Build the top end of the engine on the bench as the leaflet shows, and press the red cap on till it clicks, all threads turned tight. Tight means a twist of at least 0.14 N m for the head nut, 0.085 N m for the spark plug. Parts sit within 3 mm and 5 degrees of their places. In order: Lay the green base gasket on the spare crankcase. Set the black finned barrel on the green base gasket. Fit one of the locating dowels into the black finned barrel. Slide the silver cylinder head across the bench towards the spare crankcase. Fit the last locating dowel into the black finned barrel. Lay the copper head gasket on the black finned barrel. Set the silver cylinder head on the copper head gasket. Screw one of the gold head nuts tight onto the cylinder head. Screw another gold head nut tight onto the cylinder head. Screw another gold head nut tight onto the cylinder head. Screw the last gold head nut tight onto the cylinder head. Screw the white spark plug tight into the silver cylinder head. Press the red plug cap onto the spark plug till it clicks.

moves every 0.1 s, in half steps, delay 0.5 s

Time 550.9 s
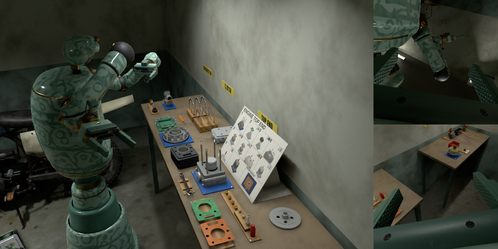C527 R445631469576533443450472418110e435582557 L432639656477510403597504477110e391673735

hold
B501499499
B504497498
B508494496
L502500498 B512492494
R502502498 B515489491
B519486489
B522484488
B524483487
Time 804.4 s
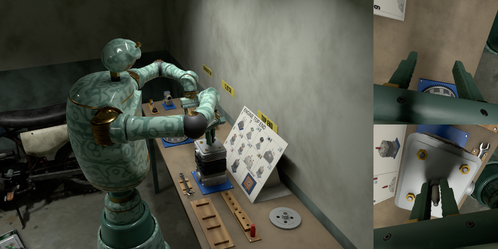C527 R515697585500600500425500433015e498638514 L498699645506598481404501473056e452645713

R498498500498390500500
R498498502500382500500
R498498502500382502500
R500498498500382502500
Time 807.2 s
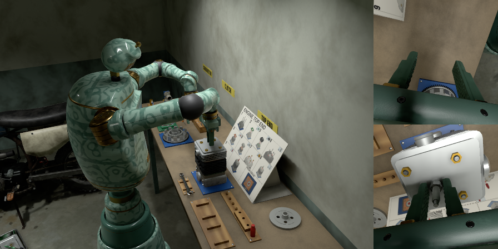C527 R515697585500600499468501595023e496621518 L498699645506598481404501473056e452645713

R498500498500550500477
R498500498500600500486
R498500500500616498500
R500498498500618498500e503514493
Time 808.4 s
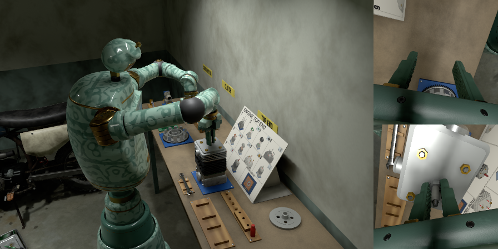C527 R515697585500600499574501567016e497624517 L498699645506598481404501474056e452645713

R500500498500618498500
R500500498498618498500e502520498
R500500498498618498500
R500500498500618498500
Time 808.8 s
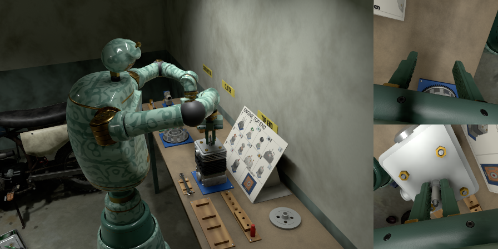C527 R515697585500600499599500483016e497627516 L498699645506598481404501473056e452645713

R500500498500618498500
R500500498500618498500
R500500498500618498500
R500500498500618500500
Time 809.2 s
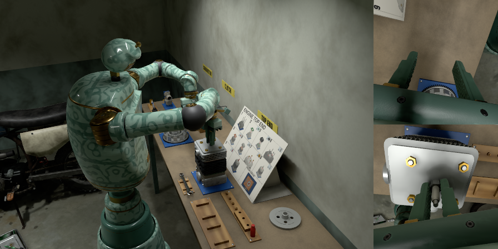C527 R515697585500600499548500412016e498631515 L498699645506598481404501473056e452645713

R500500498500618500500e502532498
R500500498500618498500
R500500498500616498500
R500500498500600500512
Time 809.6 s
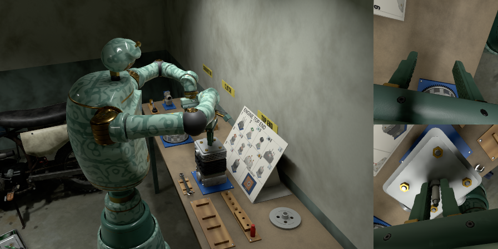C527 R515697585500600499461499408016e498635515 L498699645506598481404501473056e452645713

R500500498500518500500
R500500498500430500500
R498498500500388500500
R498498502500382502500
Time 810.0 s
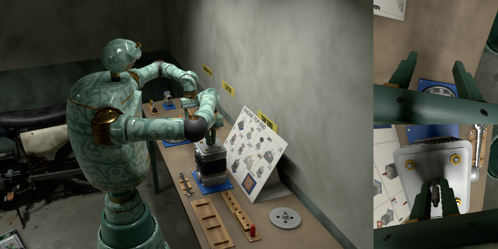C527 R515697585500600499404500473015e498641514 L498699645506598481404501474056e452645713

R498498502500382502500
R500500500500382502500
R498500498500382500500
R498498500500382500500
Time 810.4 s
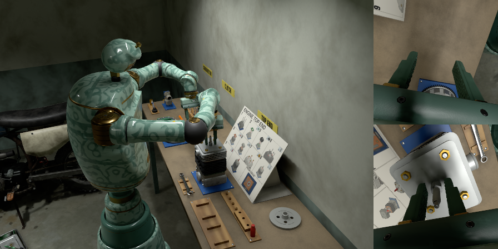C527 R515697585500600499401500488027e498642514 L498699645506598481404501474056e452645713

R500498500500382502500
R500498500500382502500
R500498500500384500500
R498498500500384500500
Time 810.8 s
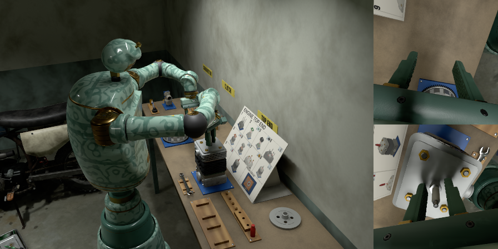C527 R515697585500600499457499409027e498635515 L498699645506598481404501474056e452645713

R498500498500382502500
R500498500500382502500
R500498500500382502500
R498498500500382502496
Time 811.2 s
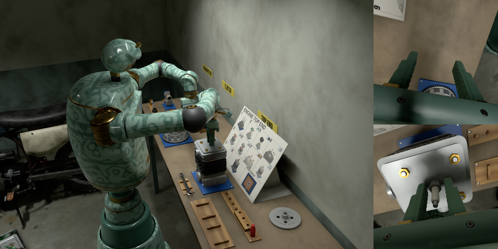C527 R515697585500600499534499406027e498631515 L498699645506598481404501474056e452645713

R498500500500382502500
R500500500500382500500
R500498498500382500500
R500498500500382502500
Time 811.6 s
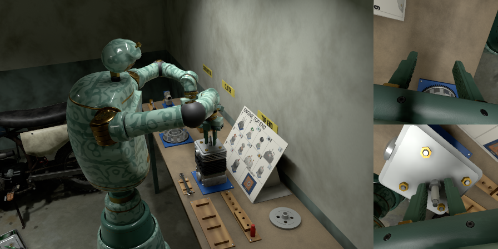C527 R515697585500600499595500468027e497627516 L498699645506598481404501474056e452645713

R498500500500382502500
R500498500500384500500
R500498498500382500500
R498500498498390502500
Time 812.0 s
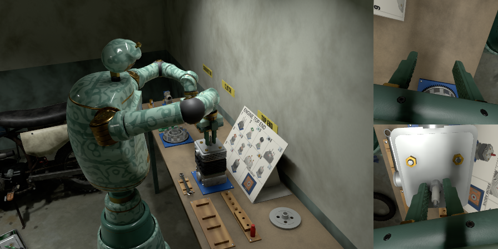C527 R515697585500600499584500554023e497624517 L498699645506598481404501474056e452645713

R498500500500432502500
R500498502500476500500
R500498500
hold
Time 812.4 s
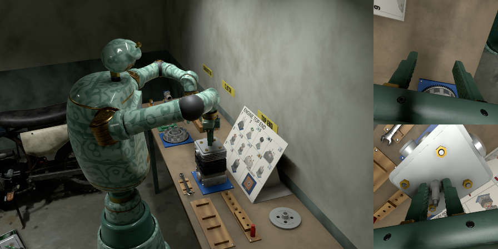C527 R515697585500600499510501600023e496621518 L498699645506598481404501474056e452645713

R498500498500510500477
R500500498500550500500
R500498500500592498487e503514493
R500498498500612498500
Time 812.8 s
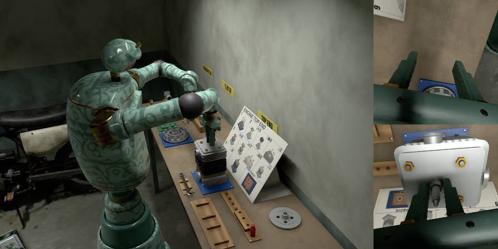C527 R515697585500600499458501591023e496620518 L498699645506598481404501474056e452645713

R500498498500616498500
R500498498500616498493
R500498498502616498500
R500500498502616498500
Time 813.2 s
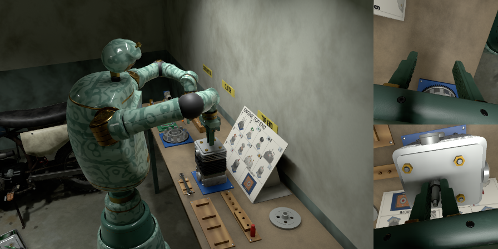C527 R515697585500600499473501596015e496620518 L498699645506598481404501473056e452645713

R500500498500616498500
R500500498500616498500
R500500498500616498500
R500500498500614498500
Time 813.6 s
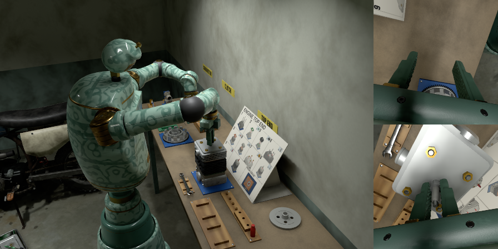C527 R515697585500600499556501583015e497623517 L498699645506598481404501473056e452645713

R500500498500614498500
R500500498500616498500
R500500498500616498500
R500500498498616498500
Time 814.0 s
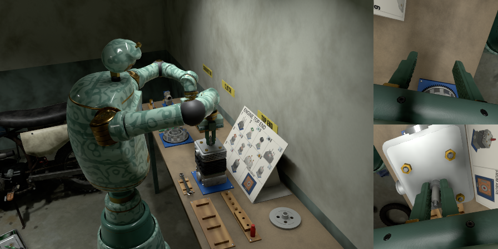C527 R515697585500600499600500499015e497627516 L498699645506598481404501473056e452645713

R500500498498614498500
R500500498500614498500
R500500498500610498500e501526496
R500500498500590498500
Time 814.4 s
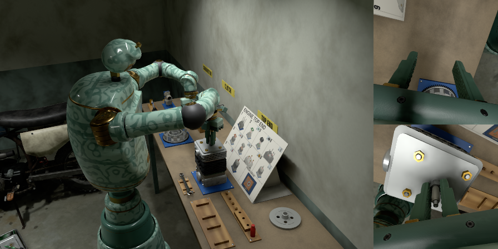C527 R515697585500600500563500422015e498630515 L498699645506598481404501474056e452645713

R500500498500562500500
R500500498500532500500
hold
hold
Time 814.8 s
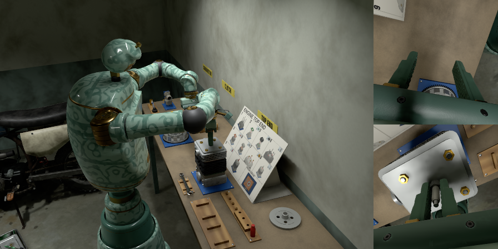C527 R515697585500600499481499402015e498635515 L498699645506598481404501474056e452645713

R500500498500500500512
hold
hold
hold
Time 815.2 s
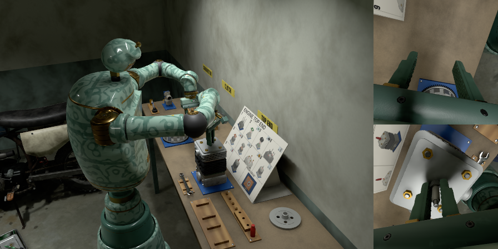C527 R515697585500600499446500416015e498636514 L498699645506598481404501473056e452645713

hold
hold
hold
R498472500500500500503
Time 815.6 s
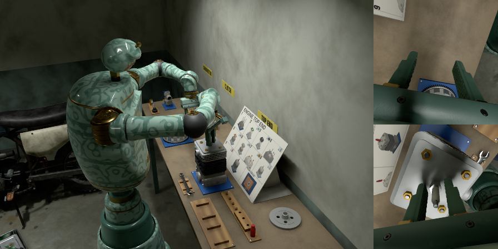C527 R515697585500600499445499417027e498637514 L498699645506598481404501474056e452645713

R498444500
R498432498
R500436492
R515454460500498500500
R528474423500496500500
R537490397500496500500
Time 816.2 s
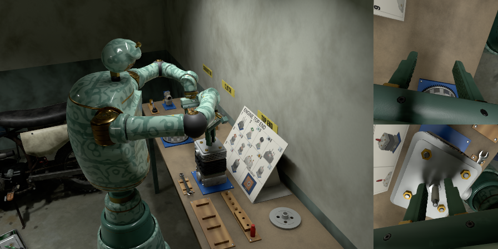C527 R515695585500600499445499416029e498635514 L498699645506598481404501474056e452645713

R538498384500494500500
R540500382500494500500
R540498382500494500500
R540498382500494500500
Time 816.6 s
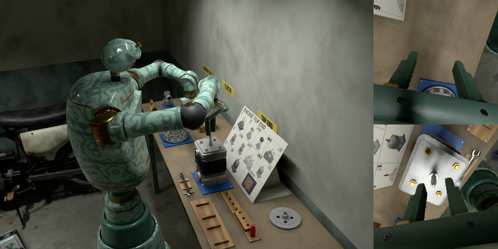C527 R516682582500600499446499416030e497627511 L498699645506598481404501474056e452645713

R542500382498494500500
R542500382498494500500
R540500382500494500500
R540500382500494500500
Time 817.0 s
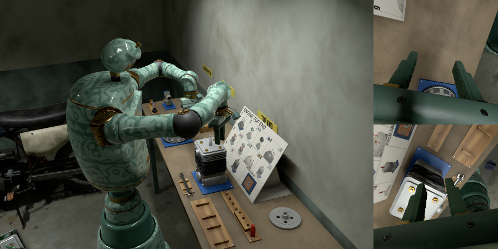C527 R525681557500600500449500414030e492626492 L498699645506598481404501474056e452645713

R542500384500494498500
R542506384500494498500
R537522391498494500500
R529558419498492500500
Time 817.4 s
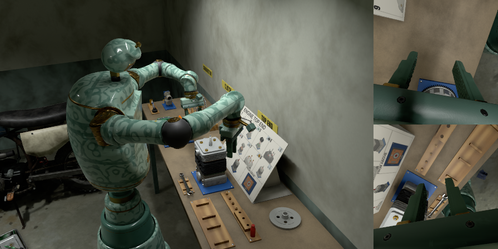C527 R534681531500600500453500412030e484625478 L498699645506598481404501473056e452645713

R519596451498490498500
R508618478500490498500
R501624496500490498500
R500626502
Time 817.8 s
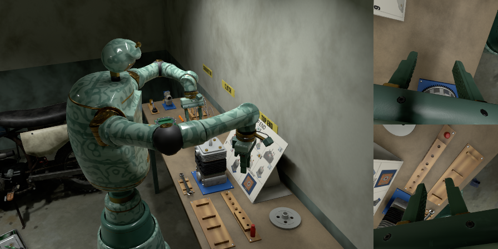C527 R544682505500600501458501409030e479626471 L498699645506598481404501473056e452645713

R501620504500496498500
R499602504
R499576504
R499542504
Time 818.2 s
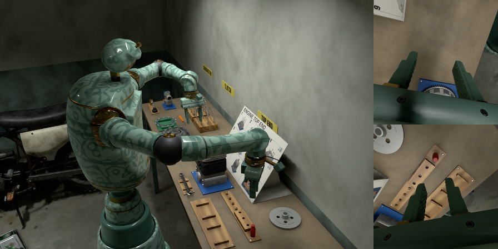C527 R548700492499600501464500407030e479635470 L498699645506598481404501473056e452645713

hold
hold
hold
hold
